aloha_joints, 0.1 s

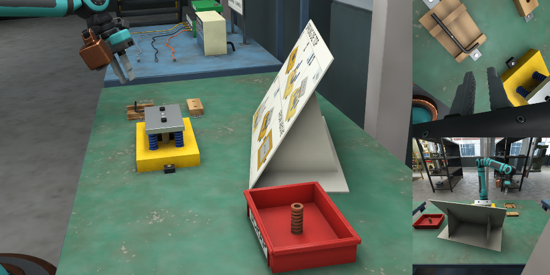R joints -8 -14 112 -18 71 150, 564 5 125, 24 -26 -94, 64 -69 35, 18. Camera 99 -1221 465, 46 80 -38, 85 -52 -6
[-0.140, -0.237, 1.950, -0.316, 1.236, 2.612, 0.17]

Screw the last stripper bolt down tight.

[-0.223, -0.253, 2.020, -0.368, 1.103, 2.550, 0.17]
